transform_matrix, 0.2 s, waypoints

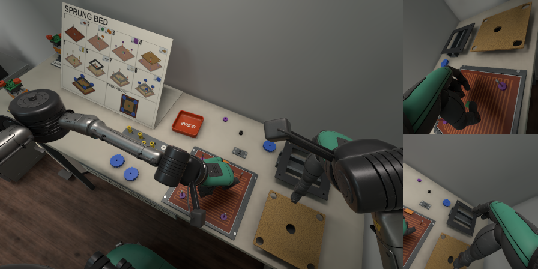R 494 -245 240, 0 0 -100, 100 0 0, 96, tips 15 -12 123, 21 106 124, 4 106 125, -13 107 122, -28 104 102. L 442 -105 39, 1 0 -100, -77 64 -1, 15, tips 17 -26 107, 17 -68 108, 7 -44 74, -10 -41 65, -21 -39 59. Base. Camera 240 -152 603, 49 26 -83, 52 -85 4
right matrix: 0.000 1.000 -0.001 0.494 1.000 0.000 0.000 -0.245 0.000 -0.001 -1.000 0.240; gripper: 0.096; thumb: 0.015 -0.012 0.123; index: 0.021 0.106 0.124; middle: 0.004 0.106 0.125; ring: -0.013 0.107 0.122; little: -0.028 0.104 0.102
left matrix: -0.638 -0.770 0.009 0.442 -0.770 0.638 -0.004 -0.105 -0.003 -0.009 -1.000 0.039; gripper: 0.015; thumb: 0.017 -0.026 0.107; index: 0.017 -0.068 0.108; middle: 0.007 -0.044 0.074; ring: -0.010 -0.041 0.065; little: -0.021 -0.039 0.059
base: 0.000 0.000 0.000

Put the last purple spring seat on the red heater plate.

right matrix: 0.001 1.000 0.000 0.494 1.000 -0.001 -0.001 -0.245 -0.001 0.000 -1.000 0.240
left matrix: -0.576 -0.818 0.009 0.477 -0.818 0.576 -0.003 -0.063 -0.003 -0.009 -1.000 0.055; index: 0.017 -0.067 0.108; ring: -0.010 -0.040 0.066; little: -0.022 -0.039 0.060
